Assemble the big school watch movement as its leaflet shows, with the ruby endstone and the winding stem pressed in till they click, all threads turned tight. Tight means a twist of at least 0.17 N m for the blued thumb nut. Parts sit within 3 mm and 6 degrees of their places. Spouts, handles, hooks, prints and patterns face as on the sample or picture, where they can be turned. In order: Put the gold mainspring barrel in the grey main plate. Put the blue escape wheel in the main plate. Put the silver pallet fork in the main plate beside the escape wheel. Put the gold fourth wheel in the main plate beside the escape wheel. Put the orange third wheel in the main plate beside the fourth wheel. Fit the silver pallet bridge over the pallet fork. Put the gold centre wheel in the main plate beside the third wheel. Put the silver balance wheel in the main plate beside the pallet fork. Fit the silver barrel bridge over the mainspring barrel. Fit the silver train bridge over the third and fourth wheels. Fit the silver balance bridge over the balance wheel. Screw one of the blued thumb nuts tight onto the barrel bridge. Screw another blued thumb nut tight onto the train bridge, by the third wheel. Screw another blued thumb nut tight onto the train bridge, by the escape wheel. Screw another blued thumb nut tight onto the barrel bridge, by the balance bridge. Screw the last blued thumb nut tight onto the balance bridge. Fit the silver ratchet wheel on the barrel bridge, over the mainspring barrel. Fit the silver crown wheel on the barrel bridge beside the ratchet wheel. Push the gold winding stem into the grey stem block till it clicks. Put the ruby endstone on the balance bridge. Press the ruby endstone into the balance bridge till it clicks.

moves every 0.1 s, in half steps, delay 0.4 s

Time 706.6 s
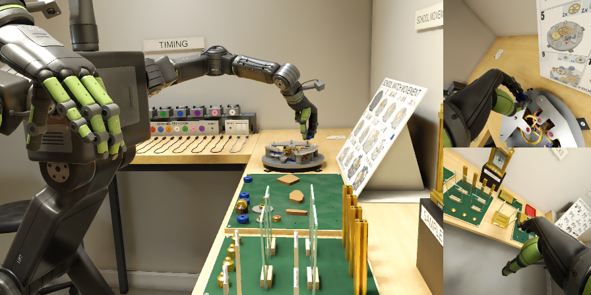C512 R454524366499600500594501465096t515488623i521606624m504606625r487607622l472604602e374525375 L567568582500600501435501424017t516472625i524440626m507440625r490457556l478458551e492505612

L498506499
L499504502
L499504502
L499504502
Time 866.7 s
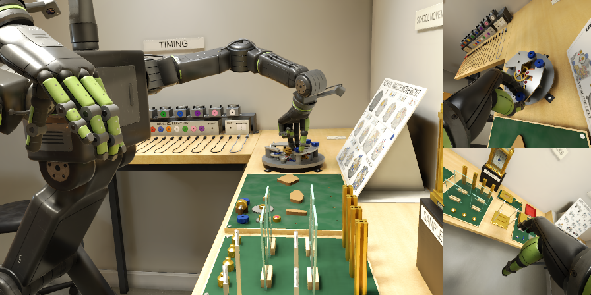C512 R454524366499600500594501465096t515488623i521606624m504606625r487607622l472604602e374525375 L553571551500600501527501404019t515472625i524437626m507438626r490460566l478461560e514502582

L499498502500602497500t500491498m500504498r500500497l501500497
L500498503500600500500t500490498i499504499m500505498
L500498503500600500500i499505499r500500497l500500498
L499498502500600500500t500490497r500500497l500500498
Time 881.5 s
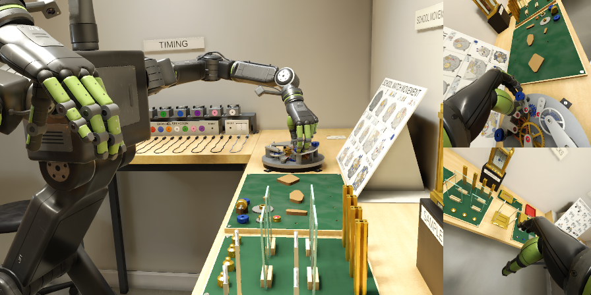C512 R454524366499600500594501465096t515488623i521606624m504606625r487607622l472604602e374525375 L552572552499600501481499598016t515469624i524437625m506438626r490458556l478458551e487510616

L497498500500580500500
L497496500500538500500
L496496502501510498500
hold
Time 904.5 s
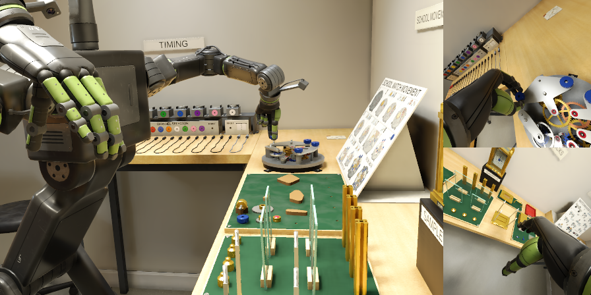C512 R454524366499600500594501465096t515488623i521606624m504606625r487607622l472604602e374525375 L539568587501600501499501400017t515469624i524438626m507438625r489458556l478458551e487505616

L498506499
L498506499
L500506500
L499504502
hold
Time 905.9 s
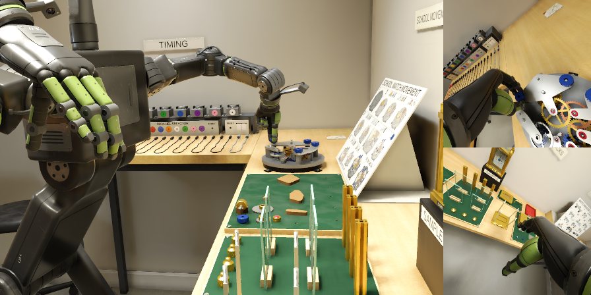C512 R454524366499600500594501465096t515488623i521606624m504606625r487607622l472604602e374525375 L539570587501600501499501400017t515470624i524438626m507438625r489458556l478458551e487506616

L499500502500566500500t501491498m499504498
L499500502500586500500t501492498i499505498
L499498502500596500500m500503499r500500501
L499498502501598498500t500490497i499505498e403550537
L499498502501596498500i499506498
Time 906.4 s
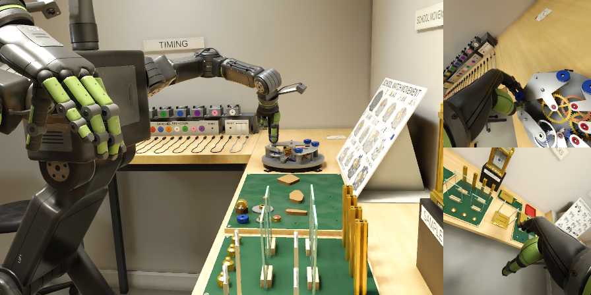C512 R454524366499600500594501465096t515488623i521606624m504606625r487607622l472604602e374525375 L539570587501600501478501402016t515469625i525438626m506438625r490457556l478458551e481510620

L499498502500598500500t500489497r500500499
L499498502498596499500m500504498
L500498500498592499500e442524505
L500500500498588499500i498507498
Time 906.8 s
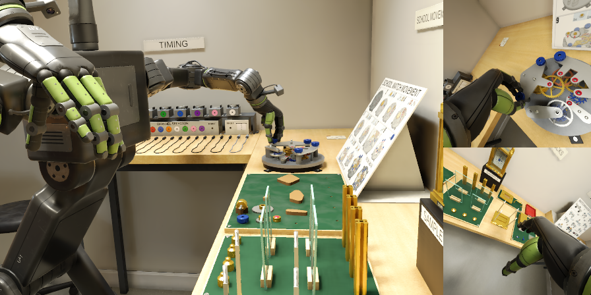C512 R453524366499600500594501465096t515488623i521606624m504606625r487607622l472604602e374525375 L539570587500600501426501433016t516470625i525438626m505438625r490457557l478458551e467519626

L500498500498586499500
L500498500500582500500e503500500
L502498501500578500500
L500498500500576500500
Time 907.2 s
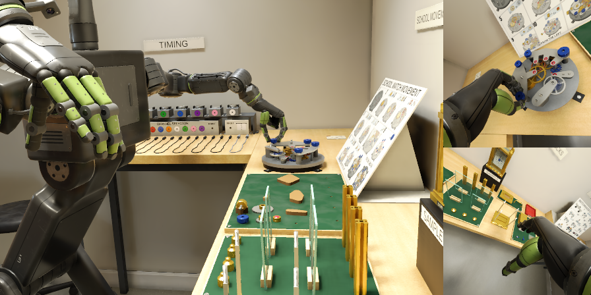C512 R453524366499600500594501465096t515488623i521606624m504606625r487607622l472604602e374525375 L539570588500600501400500506016t516469625i525438626m506438625r490457556l478458551e448525629

L500498500500574500500
L501498498499574502500
L500498500499576502500t498490497i499508498
L500498500500582500500
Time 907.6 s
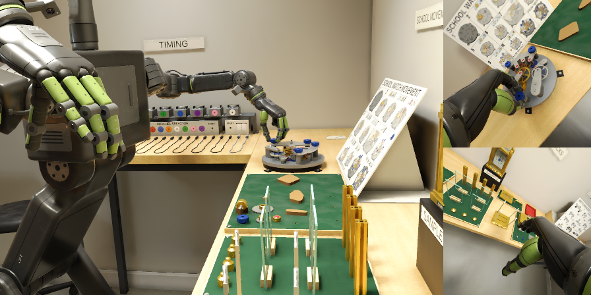C512 R453524366499600500594501465096t515488623i521606624m504606625r487607622l472604602e374525375 L539571588500600501417499556016t516469625i524437626m506438625r490457556l478458551e449525629

L498498499501586498500
L498498499501588498500
L500498500502592501500
L500498500502594501500t501492498i499506498
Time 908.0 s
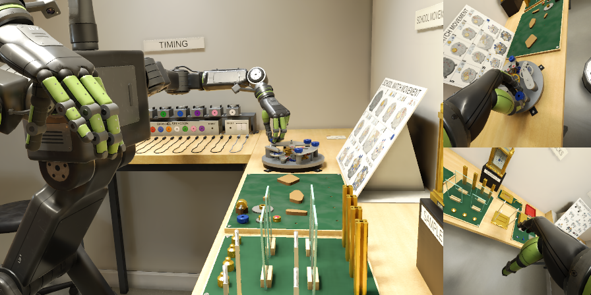C512 R454524366499600500594501465096t515488623i521606624m504606625r487607622l472604602e374525375 L538571588499600501466499594016t515468624i525437626m505437625r490457556l478458551e463520627

L498498499500590500500t501493498
L498498499500556500500t501492498
L498498499500520500500t501491498
Lm501503499
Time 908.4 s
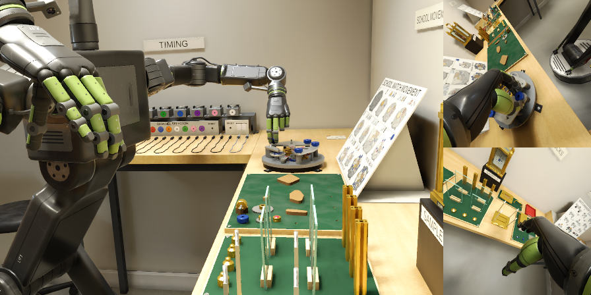C512 R454524366499600500594501465096t515488623i521606624m504606625r487607622l472604602e374525375 L538571588499600501533499595016t514469624i525438626m505437625r490457556l478458551e480512620

hold
L499498502
Lt501492498i499504499m500503499
L499498502500494500500t500496499i499502499m500501499
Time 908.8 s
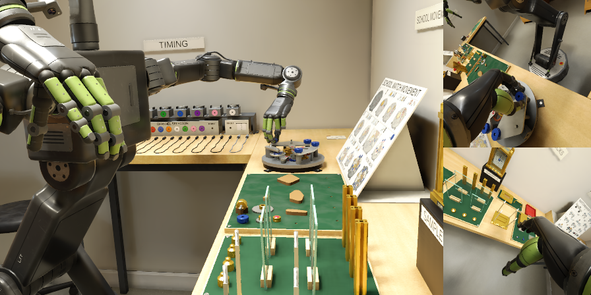C512 R454524366499600500594501465096t515488623i521606624m504606625r487607622l472604602e374525375 L538571587499600501563500578016t515470625i525439626m506438625r490457556l478458551e486510617

L497498500500486500500t500501500i500501500m500501500
L497498500500462500500t500503500i500498500m500498500
L497498500500428500500t500504500i500496500m500496500
L499498502500408500500
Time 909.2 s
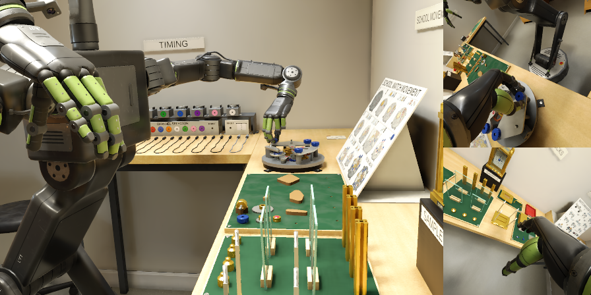C512 R454524366499600500594501465096t515488623i521606624m504606625r487607622l472604602e374525375 L539571587499600501562500578016t515470625i525438626m506438625r490457556l478458551e486510617

L499498502500404500500i500497500m500499500r500500501
L497498500500408500500t501500500r500500503l500500503e415538529
L498498499500412500500t501499500i499499500r500501504l501502505
L500498497498416499500i499500500l500501503
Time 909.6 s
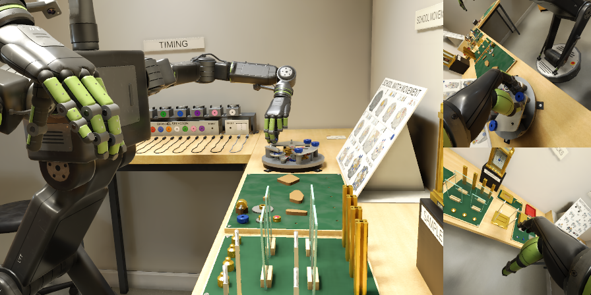C512 R454524366499600500594501465096t515488623i521606624m504606625r487607622l472604602e374525375 L538571587499600501527499596023t514473625i525435626m506435625r490457556l478458551e475514623

L498498499500420500500r500503504l501503504
L498498499500420500500m500499500r500502504l501502503e448516507
L498498499500422500500r500501505
L501498498497422500500r500500502l500500502
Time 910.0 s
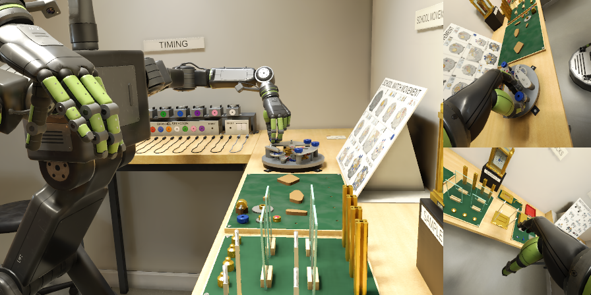C512 R453524366499600500594501465096t515488623i521606624m504606625r487607622l472604602e374525375 L538571588499600501468498595025t515474625i525433626m506434625r490457559l478459554e462520628

L501498498499420502500r500500502e483504502
L501500498500418500500
L502500501500414500500e514502499
L500500500500412500500l501500501
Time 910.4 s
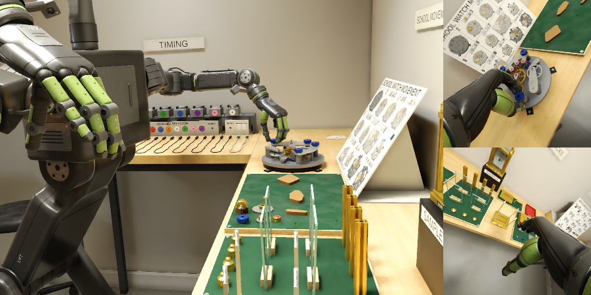C512 R453524366499600500594501465096t515488623i521606624m504606625r487607622l472604602e374525375 L538571587500600501416499554025t515473625i524433626m506433625r490460564l479461558e449522630

L503498500500406500500
L503500500499400502500
L503498500500396500500
L502498501502396501500
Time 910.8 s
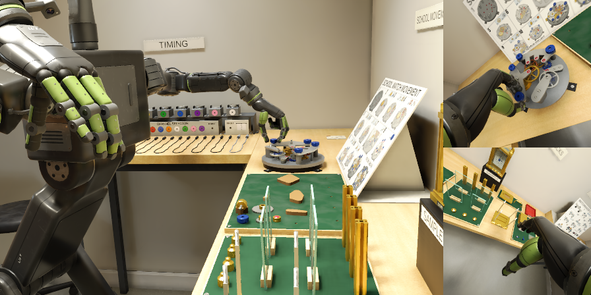C512 R453524366499600500594501465096t515488623i521606624m504606625r487607622l472604602e374525375 L538571587500600501400500495025t515473625i524433626m506433625r490460566l478461559e451523629

L502500501500396503500
L502500501500396503500e594464450
L499500502500396503500
L499498502500396503500e572470450
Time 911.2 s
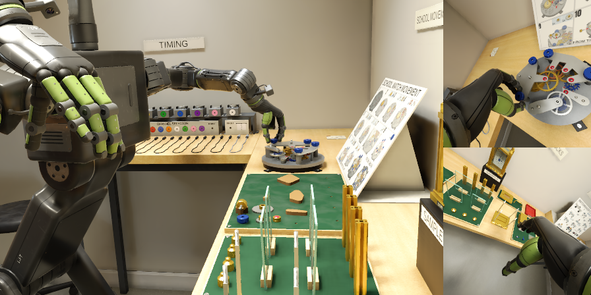C512 R453524366499600500594501465096t515488623i521606624m504606625r487607622l472604602e374525375 L539570587502600500430501429025t515473625i524433626m506433625r490460566l479461560e471516625

L499500502499396502500
L500496500500410500500
L498498499499448502500
hold
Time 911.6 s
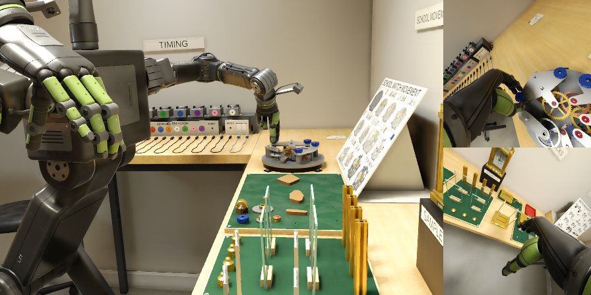C512 R454524366499600500594501465096t515488623i521606624m504606625r487607622l472604602e374525376 L539570587502600500490501401025t515473625i524433626m506433625r490460566l479461560e485510618

hold
Lt500496500i500504500m500502500
L499500502500504500500t500494500i500506500m500505500
L499500502500508500500t500494500i500506500
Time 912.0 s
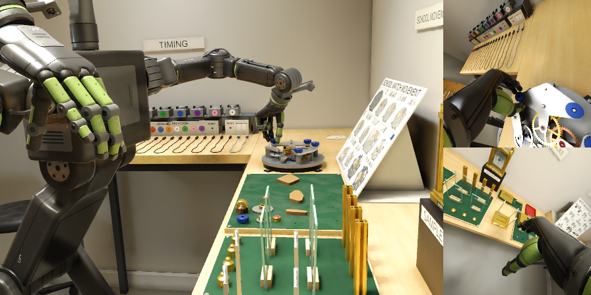C512 R454524366499600500594501465096t515488623i521606624m504606625r487607622l472604602e374525375 L539571587501600501549500413025t515473625i524433626m506433625r490460566l479461560e494508611

L499498502500520500500t500499499i500501499m500505500e493494505
L499498502500552500500t500495499i499503499m500501500
L499500502501586498500t501490497i499505498m500502498r500500499l500499498
L497500500501600498500t500488497i499506499m500502498r500500497l501500497
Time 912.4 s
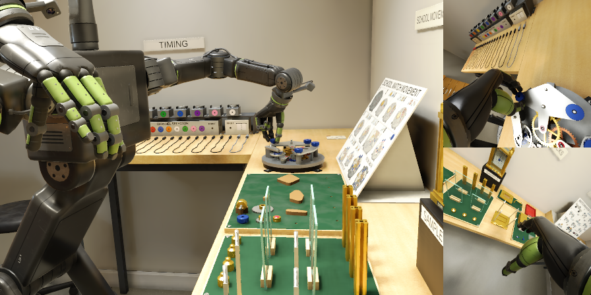C512 R454524366499600500594501465096t515488623i521606624m504606625r487607622l472604602e374525375 L539571587500600501549500413020t515471625i524436626m506435625r490460566l479461560e494508611

L497498500498602499500t500490498i499505499
L499498502500602500500t500490497m500503499r500500497l501500497
L499498502501604498500t500490497i499507498m500504499r500500497
L499500502500604500500t500489497l500500498e396548539
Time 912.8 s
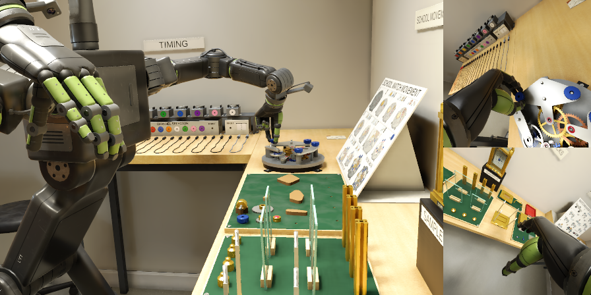C512 R454524366499600500594501465096t515488623i521606624m504606625r487607622l472604602e374525375 L539571587501600501503501400017t515470625i524438625m506437625r490460565l479461559e486510617

L499498502498602499500r500500497l500500498
L500498500498600499500l500500498
L500500500500598497500r500499497l500499498
L500500500498592499500e441522506
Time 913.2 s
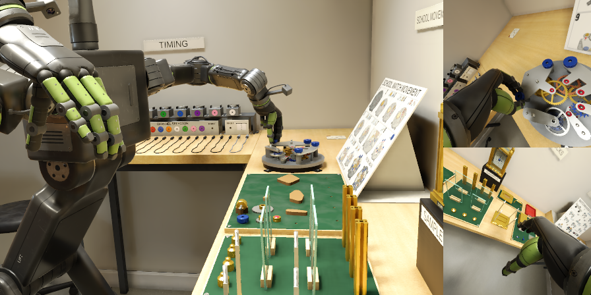C512 R454524366499600500594501465096t515488623i521606624m504606625r487607622l472604602e374525375 L539570587500600501440501420017t515469625i524437626m506437625r490460562l479461556e473515624

L499498502498590499500e461502504
L502498501498586499500m499505498r500499498l500499499
L502498501500584500500
L500498500500582500500
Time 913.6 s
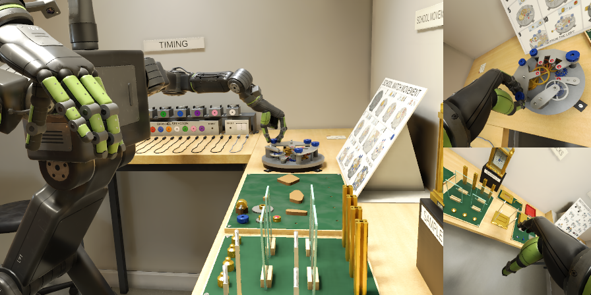C512 R453524366499600500594501465096t515488623i521606624m504606625r487607622l472604602e374525376 L539571587500600501402500482016t515469625i524438626m507437625r490460559l479461553e453523629

L500498500498580499500r499498499l500499499e528500497
L501498498498580499500
L501498498501580498500
L501498498501584498500
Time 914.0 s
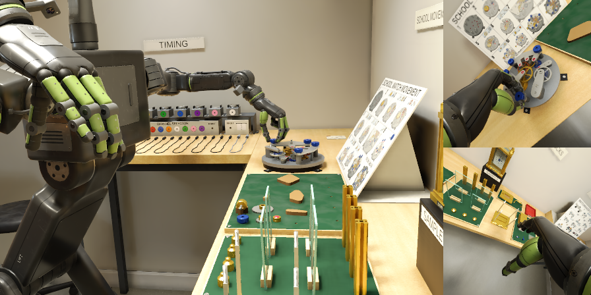C512 R453524366499600500594501465096t515488623i521606624m504606625r487607622l472604602e374525375 L538571587499600501415499552016t515469625i524438626m506437625r490459556l478459552e450522629

L500498500500588500500
L500500500500592500500
L500500497501594498500
L498498499501598498500
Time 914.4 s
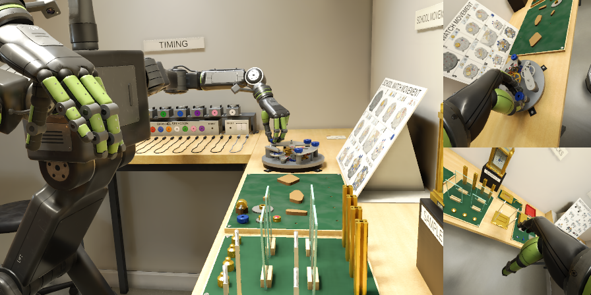C512 R453524366499600500594501465096t515488623i521606624m504606625r487607622l472604602e374525375 L538571588499600501459499591016t515469625i524438626m506437625r490457556l478458551e461519628

L498498499500600500500
L498498499500568500500
L498498499500528500500
Lt498489497m501503499
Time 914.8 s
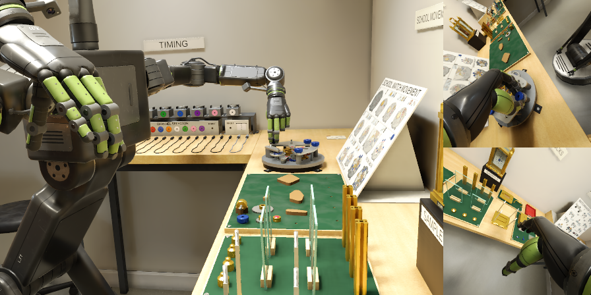C512 R454524366499600500594501465096t515488623i521606624m504606625r487607622l472604602e374525375 L538571588499600501518499598016t515469625i524438626m506437625r490457556l478458551e474514623

hold
Lt499491498i499505499
L498498499500492500500t501496499i500502499m500502499
L498498499500480500500t501501500i500499500m499500500
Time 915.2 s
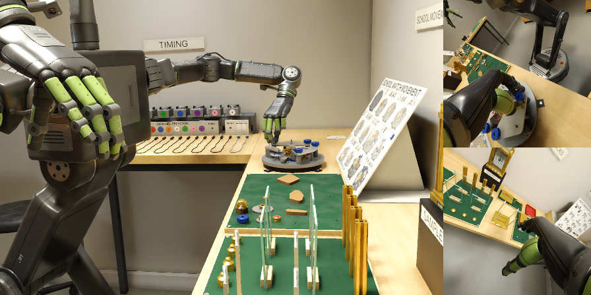C512 R454524366499600500594501465096t515488623i521606624m504606625r487607622l472604602e374525375 L539571587499600501562500578016t516469625i524438626m506438625r490457556l478458551e486511617

L498498499500452500500t501502500i500497500m499497500
L500498500500420500500t501503500i500495500m499496500
L499498502500404500500m500497500
Re499500502 L496498502500404500500i500498500m500500499e411536536
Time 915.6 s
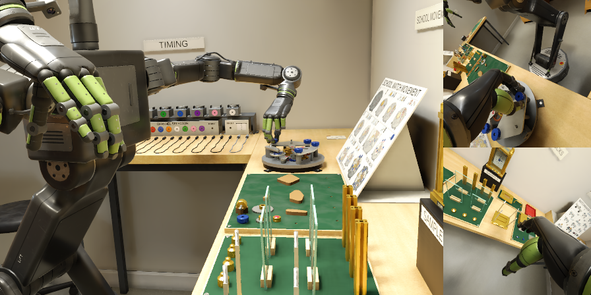C512 R454524366499600500594501465096t515488623i521606624m504606625r487607622l472604602e374525375 L538571587499600501559500581017t514470625i524438626m507437625r490457556l478458551e485511618

L497498500500408500500m500501500r500501502l500501501
L500498497498412499500i499500500m501500500r500502506l501502505
L498498499500418500500r500501504l500501504
L500498500500422500500t500499500r500503504l501502504
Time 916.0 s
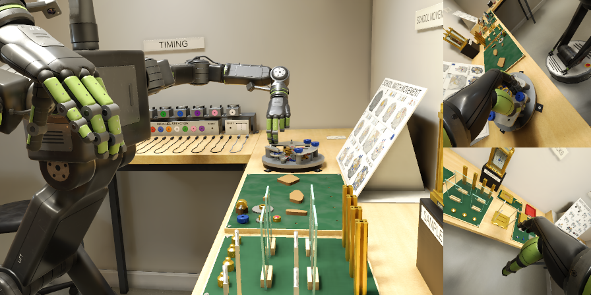C512 R454524366499600500594501465096t515488623i521606624m504606625r487607622l472604602e374525375 L539571587499600501513499599024t515473625i524434626m506434625r490457556l478458551e474514624

L500498500500422500500r500502504l501502503e451512507
L498498499500422500500l501501503
L501498498498420499500
L500500500499420502500r500499502l500500501e486504501
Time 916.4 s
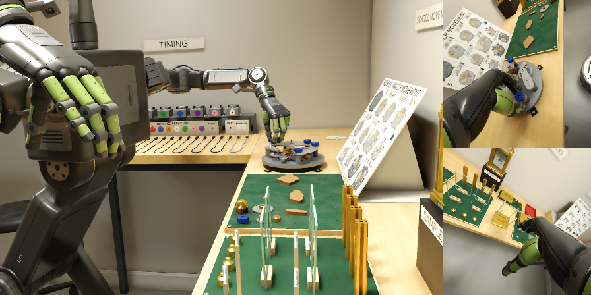C512 R453524366499600500594501465096t515488623i521606624m504606625r487607622l472604602e374525376 L538571587499600501443498582025t515473625i524433626m507434625r490459560l478460555e454522629

L500500500499418502500l500500501
L503498500500414500500l500500501e518502499
L501500498500408500500r500500501
L503498500500404500500
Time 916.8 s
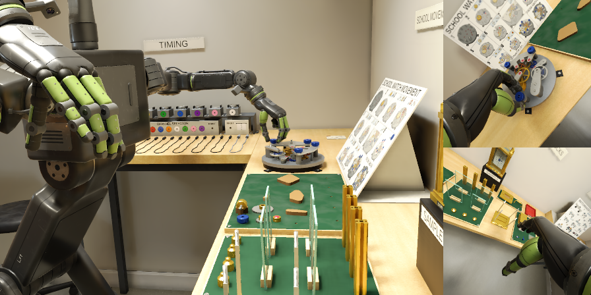C512 R453524366499600500594501465096t515488623i521606624m504606625r487607622l472604602e374525376 L538571587500600501407499537024t515473625i524433626m507434625r490461564l479461558e448523630

L502500501500398500500
L502500501500396503500
L502500501500396503500
L502500501500396503500
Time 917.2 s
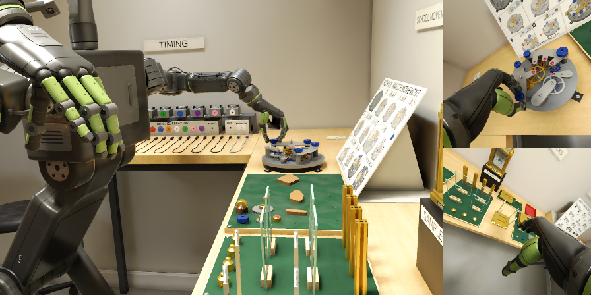C512 R453524366499600500594501465096t515488623i521606624m504606625r487607622l472604602e374525375 L538571587500600500404500473024t515473625i524433626m507434625r490460566l478461559e456521629

L500498500500396503500
L499500502500396503500e580468449
L499500502500396503500
L500496500500396503500e557480456
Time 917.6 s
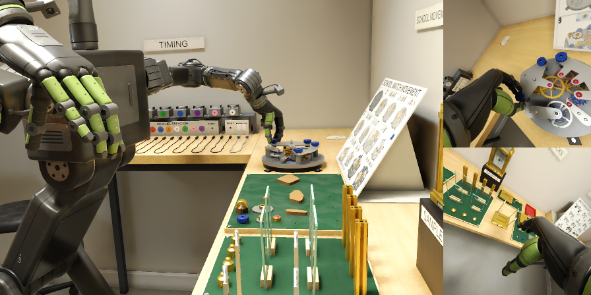C512 R454524366499600500594501465096t515488623i521606624m504606625r487607622l472604602e374525375 L539571587501600500450500413024t515473625i524433626m507434625r490460566l478461559e477513622

L498498499500420503500
L499498502500462500500
hold
hold
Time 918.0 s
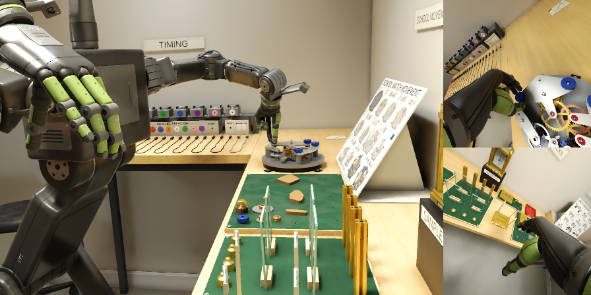C512 R454524366499600500594501465096t515488623i521606624m504606625r487607622l472604602e373524376 L539571587501600501525500403024t515473625i524433626m507434625r490460566l478461559e492508612

L497498500500500500500
hold
hold
Lt500493500i500506500m500504501
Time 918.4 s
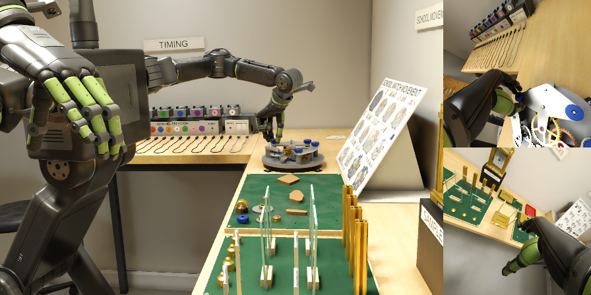C512 R454524366499600500594501465096t515488623i521606624m504606625r487607622l472604602e373524376 L539571587501600501549501413024t515473625i524433626m507434625r490460566l478461559e494508611

L499498502500502500500
L499498502500508500500t500498499i500506500m500505500
L499498502500520500500t500496499i500502499m500502499
L499500502500554500500t500491498i499504499m500503499r500500499
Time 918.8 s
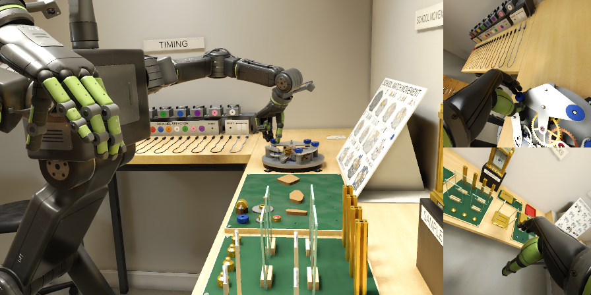C512 R454524366499600500594501465096t515488623i521606624m504606625r487607622l472604602e373524376 L539571587500600501550501413022t515472625i524434626m507435625r490460566l478461559e494508611

L499500502498586499500t501486497i499505498m499504498r500500497l501499498
L499498502498600499500t500485496i499506498m499505498l501499497
L499498502501602498500t500486496r500500497
L499498502501602498500t500487496r500500497l501500498
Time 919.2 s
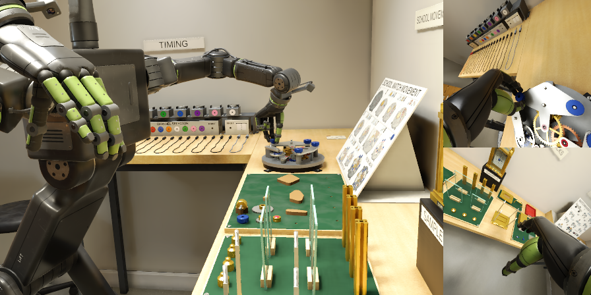C512 R454524366499600500594501465096t515488623i521606624m504606625r487607622l472604602e373524376 L539571587500600501531501405018t515470625i524438626m507438626r490460566l478461559e492508613

L499498502498602499500r500500497l501500498e405538544
L499498502498604499500e393550540
L499498502501604498500r500499497l500500498
L500498500500600497500
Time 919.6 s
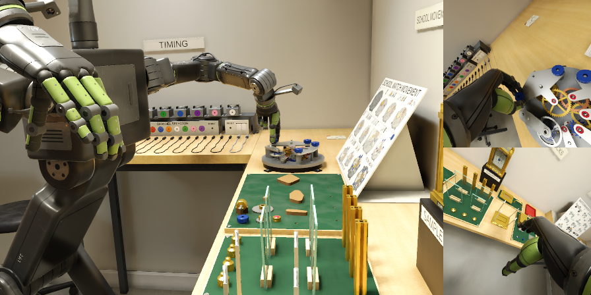C512 R454524366499600500594501465096t515488623i521606624m504606625r487607622l472604602e373524376 L539571587500600501457501410016t516469625i524438625m506438625r490460562l479460556e478512622

L500498500498596499500t499488496r500499497l500500498e422534511
L500498500498594499500
L500498500498592499500
L502498501498586499500t499488497i499507498r500499499l500499499
